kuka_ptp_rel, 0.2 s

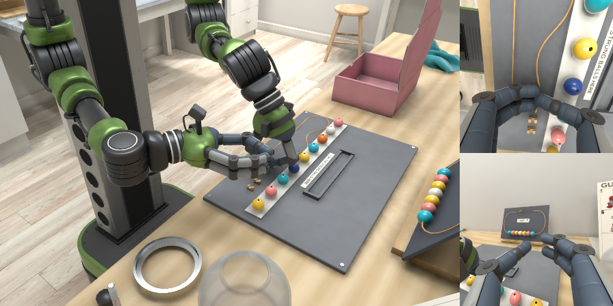R joints 17 -11 97 91 -77 -4, 559 -168 141, 94 34 0, 34 -94 0, 14, tips 0 -16 146, 12 15 147, -12 15 147. L joints -36 9 91 -25 -68 -139, 504 -39 12, 0 0 -100, 100 3 0, 0, tips 0 6 129, 12 -5 130, -12 -5 130. Torso joints 648. Base. Camera 824 -615 523, -49 65 -59, 80 60 0

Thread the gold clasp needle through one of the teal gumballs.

R: GRIP(14.3)
L: PTP_REL {A1 -0.20, A2 0.14, A3 1.94, A4 -0.27, A5 -2.03, A6 -0.91}
L: GRIP(0.4)
